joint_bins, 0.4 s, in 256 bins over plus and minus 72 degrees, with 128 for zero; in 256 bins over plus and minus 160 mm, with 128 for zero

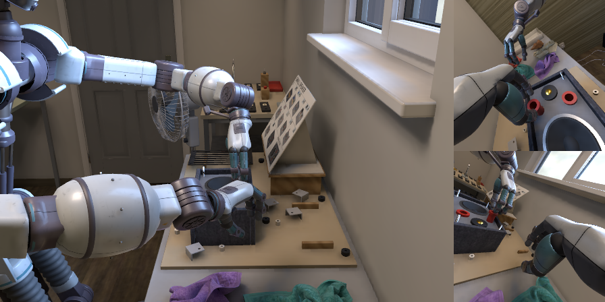R joints 71 71 -76 106 114 -18 -41, 680 -261 1036, 31 34 -89, 59 66 46, 40, tips 21 27 153, 33 88 155, 9 88 155. L joints 83 39 -79 98 97 -55 -33, 662 1 1040, 2 -7 -100, -12 99 -7, 39, tips 22 -29 153, 33 -87 155, 9 -88 154. Torso joints 551. Base. Camera 657 -1186 1588, -2 93 -37, 100 1 -3

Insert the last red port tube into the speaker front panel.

128 128 128 128 128 128 128 86 128 128 128 128 128 128 128 128 128 128 128 128 128 128 128 128 60 128 126 128 128 133 128 128 132 128 128 128 128 128
